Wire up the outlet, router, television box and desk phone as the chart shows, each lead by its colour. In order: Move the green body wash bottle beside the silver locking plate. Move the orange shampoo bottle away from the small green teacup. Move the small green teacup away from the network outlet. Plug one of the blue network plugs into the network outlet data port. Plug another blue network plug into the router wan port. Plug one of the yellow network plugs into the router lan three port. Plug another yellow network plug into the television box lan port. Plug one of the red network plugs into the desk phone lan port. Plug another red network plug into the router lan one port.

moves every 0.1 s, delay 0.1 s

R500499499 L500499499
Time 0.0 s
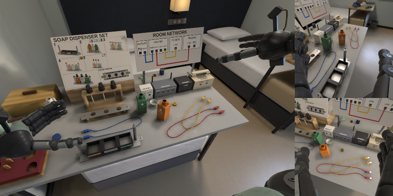C543 R575554364450550571579491561126t500425645i523574647m500574647r477574647e624505237 L443585310577517562562504422126t500576645i523426647m500426647r477426647e382618207

Li500498499r500498499
Li500490495r500490495
Li500486493r500486493
Li500480489r500480489
Li500485491r500485491
Li500487491r500487491
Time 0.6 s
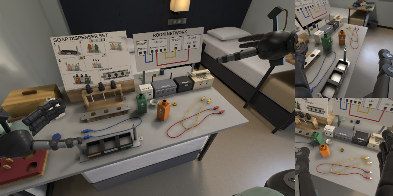C543 R575554364450550571579491561126t500425645i523574647m500574647r477574647e624505237 L442585310577517562562504422126t500576645i523413640m500426647r477413640e382618207

Li500491492r500491492
hold
Li500496497r500496497
Ri500503499r500503499
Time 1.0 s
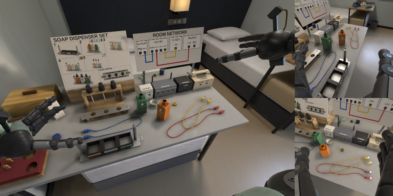C543 R575554364450550571579491561126t500425645i523574647m500574647r477574647e624505237 L442585310577517562562504422126t500576645i523400631m500426647r477400631e382618207

Ri500511495r500511495
Ri500517491r500517491
Ri500521487r500521487
Ri500517489r500517489
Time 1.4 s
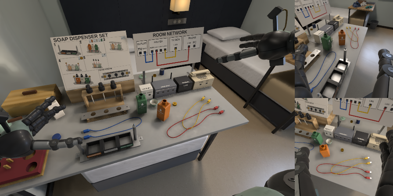C543 R575554364450550571579491561126t500425645i523582643m500574647r477582643e624505237 L442585310577517562562504422126t500576645i523397629m500426647r477397629e382618207

Ri500512492r500512492
Ri500507494r500507494
Ri500504496r500504496
hold
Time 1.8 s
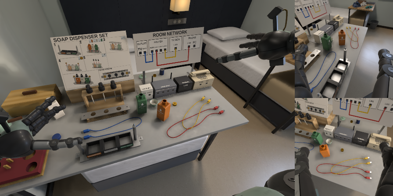C543 R575554364450550571579491561126t500424645i523600631m500574647r477600631e624505237 L442585310577517562562504422126t500576645i523397629m500426647r477397629e382618207

R500497498 L500498499
R500492498e500493500 L500492499e500493500
R500485499e500485501 L500485498e501485499
R500478499e500479501 L500479498e500479500
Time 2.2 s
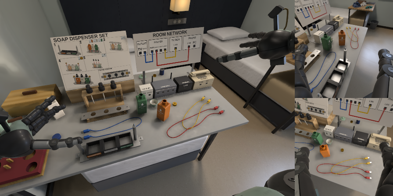C543 R575554364450550571579491561126t500424645i523602629m500574647r477602629e624505237 L443585310577517562562504422126t500576645i523397629m500426647r477397629e382618207

R500474498e499478500 L500475499e498478502
R500474499e499478500 L500474499e498477503
R500477499e500479500 L500476499e499479502
R500478499e500480501 L500478499e500479500
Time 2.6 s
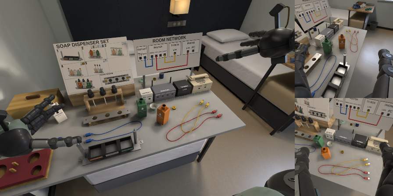C543 R575553364450550571579491561126t500424645i523603629m500574647r477603629e623504237 L443584310577517562562504422126t500576645i523397629m500426647r477397629e382617207

R500479499e500480500 L500479499e500480499
R500480498e500480501 L500480498e501481500
R500479498e500480500 L500479499e501480500
R500479499e501480501 L500480499e500480499
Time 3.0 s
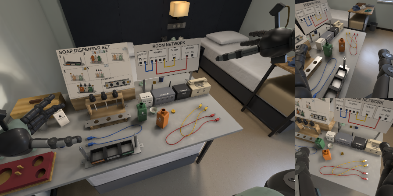C543 R575553364450550571579491561126t500424645i523603629m500574647r477603629e623504237 L443583310577517562562504422126t500576645i523397629m500426647r477397629e381617208

R500480499e500480501 L499480499e500480499
R500480499e500480501 L499480499e501480500
R500483498e501480501 L500483499e502481498
R499489498e501485502 L500490498e503486497
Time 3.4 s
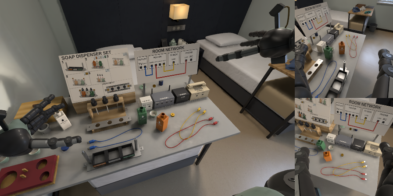C543 R575553364450550571579491561126t500424645i523603629m500574647r477603629e624504237 L442584310577517562562504422126t500576645i523397629m500426647r477397629e382617207

L500496498
R500499499
hold
hold
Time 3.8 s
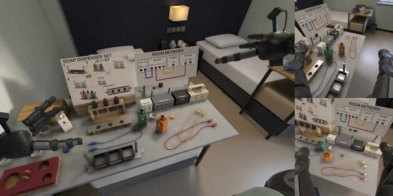C543 R575555364450550571579491561126t500424645i523603629m500574647r477603629e624505237 L442585310577517562562504422126t500576645i523397629m500426647r477397629e382618207

hold
B502498500
B510492499
B521482497
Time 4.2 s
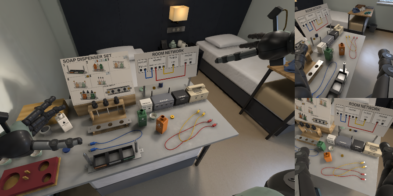C543 R575554364450550571579491561126t500424645i523603629m500574647r477603629e624505237 L442585310577517562562504422126t500576645i523397629m500426647r477397629e382618207

B532473496
B539468496
B541466495
B538468495
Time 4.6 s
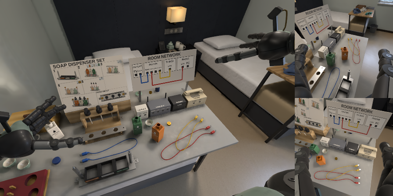C543 R575555365450550571579491561126t500424645i523603629m500574647r477603629e623505235 L443585310577517562562504422126t500576645i523397629m500426647r477397629e381618204

B530475496
B518485498
hold
hold
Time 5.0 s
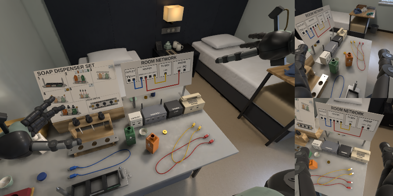C544 R574555363450550571579492561126t500424645i523603629m500574647r477603629e622504233 L442585308577517561562504422126t500576645i523397629m500426647r477397629e381618203

hold
hold
hold
hold
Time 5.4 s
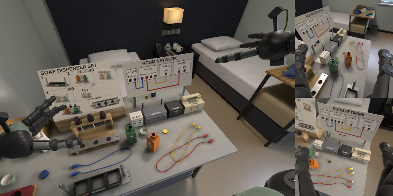C543 R575554365450549571579491561126t500424645i523603629m500574647r477603629e624505238 L443585310577517562562504422126t500576645i523397629m500426647r477397629e383618208

hold
hold
hold
hold
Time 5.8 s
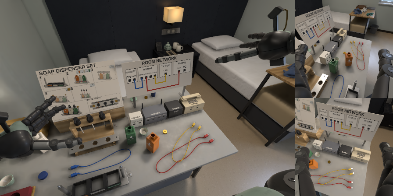C543 R575554364450550571579491561126t500424645i523603629m500574647r477603629e624505237 L442585309577517562562504422126t500576645i523397629m500426647r477397629e382618206

R495505501498500503500t500502500m500498500e508509506 L498503502500498500500t500498500m500503500
R489512502495500506500t500506500m500494500e515518512 L495509506500496500500t500494500m500506500
R484519503492500508500t500509500m500491500e514517519 L492518510499493500500t500491500m500509500
R480525504490500511500t500511500m500490500 L488528513499489500500t500489500m500510500
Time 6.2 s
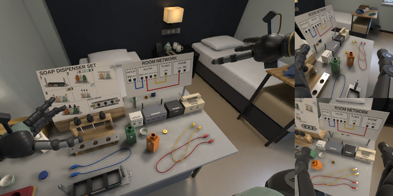C543 R571558365447550569579499561123t500428645i523603629m500569647r477603629e627509239 L441588312574517565565504424124t500572645i523397629m500431647r477397629e383619206

R474532506487500514500t500510500m500490500 L484537515498486501500t500490500m500510500
R468537507485500516500t500508500m500490500 L482542516496484502500t500492500m500511500
R466539507485501516500t500506499m500489499 L484545515495483503500t500494500m500511500
R464539506486501515500t500506499m500489499 L485548512494482504500t500494500m500511500
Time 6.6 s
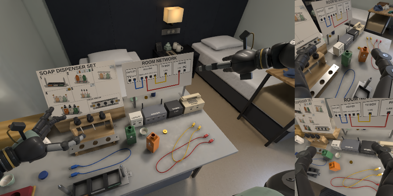C543 R559573368437551558576528558100t500439646i523603629m500557647r477603629e633517253 L434605319559521578579502439100t500561646i523397629m500443647r477397629e391625199

R462538503487501514500t500506500m500489500 L487549507492480506500t500494499m500511500
R461536501488501512500t500507500m500495500 L489549503490479506500t500493499m500511500
R460534499490502510500t500508500m500494500 L491545500489479506500t500492499m500511500
R458533498493503508500t500509500 L492541499487479505500t500492500m500512500
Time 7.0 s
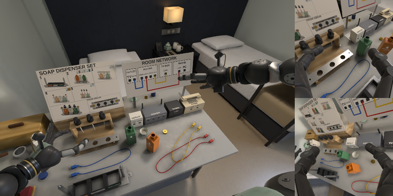C543 R543590369428548550569554549083t500446645i523603629m500546646r477603629e636531270 L428626323532536588593503464080t500554645i523397629m500456647r477397629e403631192

R455530496495503504500t500506500m500499500 L494535498486478504500t500491500m500512500
R454529494497502499500t500505500i500499501m500487499r500499501 L495529497486478502500t500491500m500512500
R453528491499502495500t500498499i500500501m500499500r500500501 L497522497486478500500t500491500m500512500
R453526489501503491500t500500499 L498515498487478498500t500491500m500512500
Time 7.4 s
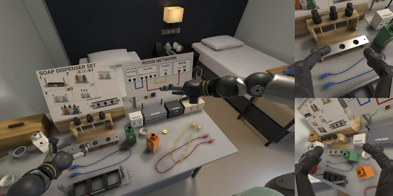C543 R523603368428548549568559542069t500452645i523602629m500539646r477602629e636553285 L424642322503554584600503495058t500545645i523397629m500470647r477397629e418637191

R455525488502502488500t500503500 L499509499488479497500t500490500m500506500e499503514
R456525488502501485500 L499505499488480496500t500489500m500506500e452489523
R455527488501501482500 L497503498489481495500t500488500e433481534
R455529489501501480500 L494502498491483495500t500488500
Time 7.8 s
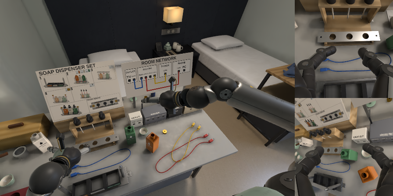C543 R504615364439559552579545542071t500454645i523603629m500542646r477603629e621583301 L424646322482569570597499525038t500534645i523397629m500479647r477397629e417639197

R456532489501500479500e424520552 L495500499494487497500t500488500
R459534489500500478500e422497552 L500498499496491498500t500494498i500501501m500510496r500501501
R463536490500500478500e423484546 Lt500499500i500501500m500500499r500501500
R467538492500500480500e427479535 Lt500498500m500499500
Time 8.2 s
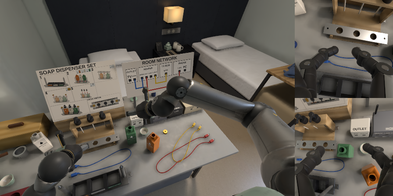C543 R487630359459574553589519542070t500455645i523602629m500542646r477602629e592592322 L423646321474576560591498542021t500523645i523398629m500485645r477398629e401632209

R476540494499500485500e445483521 L500499498500500500500t500494499m500504499
R484538496499501489500e463488513 Lt500486496i500501501m500518493r500501501
R493530498e480493505 Lt500499500i500496496m500498501r500496496
R498519499500500498500e494497502 Lt500502501i500496496r500496496
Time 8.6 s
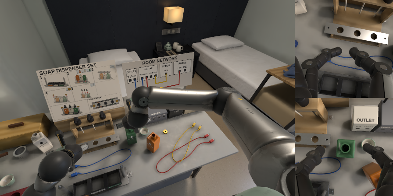C543 R477647357476581553591500542070t500455645i523602629m500542646r477602629e568585332 L423646321474576560591498542006t500517643i523402634m500493642r477402634e401632209

R501509499
R501502498 Li500498498r500498498
Li500495496r500495496
hold
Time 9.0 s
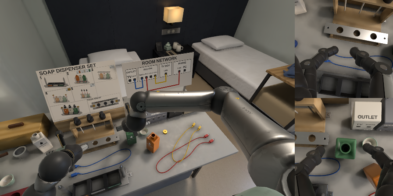C543 R477651357476582553591500542070t500455645i523602629m500542646r477602629e566584333 L423647321474576560591498542021t500520645i523403634m500482647r477403634e401632209

Lm500499500
hold
hold
R501498498 L502499499
hold
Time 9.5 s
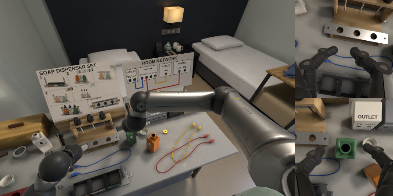C543 R477651357476582552591500542070t500455645i523602629m500542646r477602629e566584333 L423647321474576560591498542022t500521645i523398630m500481647r477398630e401632209

hold
hold
R501501500
R501505501500501500500
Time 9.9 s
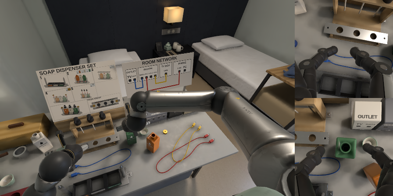C543 R477651357476582552591500542070t500455645i523602629m500542646r477602629e566584333 L423646321474576560591498542022t500521645i523398630m500481647r477398630e401632210

R501511501
R501516501500501500500
R501521501
R501523500500501500500
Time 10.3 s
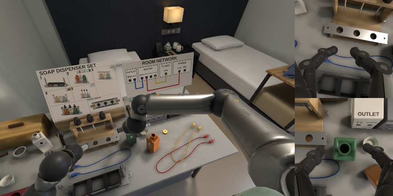C543 R477657358477582553592500540070t500455645i523602629m500542646r477602629e567586332 L423647321474576560591498542022t500521645i523398630m500481647r477398630e401632210

R501522500
R500518499
R500512499
R501507499
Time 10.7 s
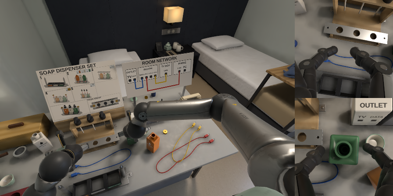C543 R477666358478582553592499539070t500455645i523602629m500542646r477602629e567590330 L423647321474576560591498542022t500521645i523398630m500481647r477398630e401632210

R501503499
hold
hold
Rt500501500m500498501
Rt500505500m500494501
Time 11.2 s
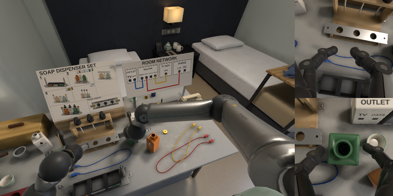C543 R477668358478582553592500540070t500455645i523602629m500542646r477602629e567591330 L423646321474576560591498542022t500521645i523398630m500481647r477398630e401632210

Rt500508500m500491500
Rt500511500m500489500
Rt500510500m500495500
Rt500505500m500495500
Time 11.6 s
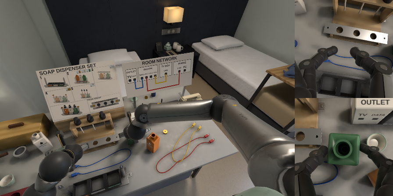C543 R477667358478582553592500540053t500462645i523602629m500534647r477602629e567591330 L423647321474576560591498542022t500521645i523398630m500481647r477398630e401632210

Rt500505499m500491498
Rt500516496i500497502m500472491r500497502
Rt500527491i500494505m500458482r500494505
Rt500529490i500494505m500457481r500494505
R500498499t500528491i500494505m500459483r500494505 L501499499
